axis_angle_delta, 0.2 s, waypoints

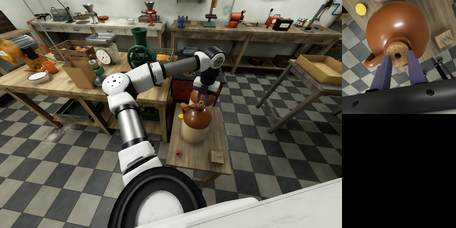R 649 -269 331, 0 0 -100, -64 -77 0, 26. Base. Camera 247 -16 748, 63 -13 -76, -21 -98 0

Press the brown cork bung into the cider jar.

position: -2.2 -0.7 2.6; rotation: -0.23 0.44 0.87 0.8; gripper: 5.8
base: 0.0 0.0 0.0
